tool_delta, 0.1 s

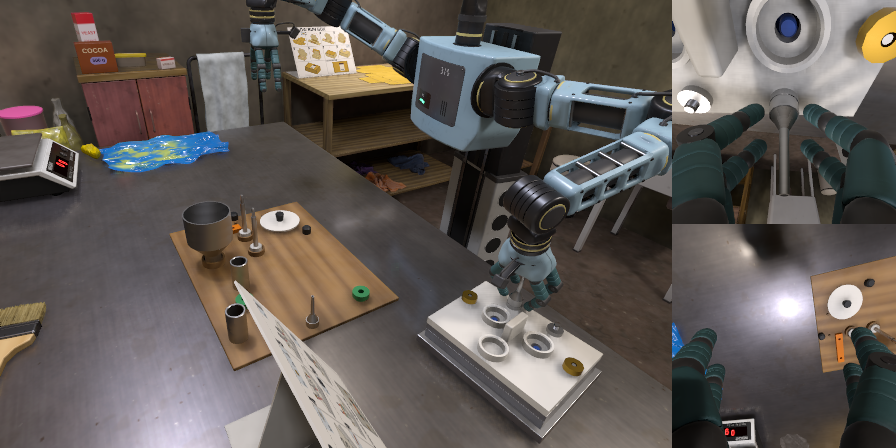R -173 244 1085, 0 100 0, 34 0 -94, 112, tips 19 -66 131, 19 66 131, -19 66 131, -19 -66 131. L 362 487 569, 26 94 22, -63 0 78, 32, tips 19 24 131, 19 -25 131, -19 -24 131, -19 24 131. Base. Camera 578, 2 53 85, 100 -4 0

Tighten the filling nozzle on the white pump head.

R500500500 L500499500503500508501t500500500i500500500m500500500r500500500 B500500500
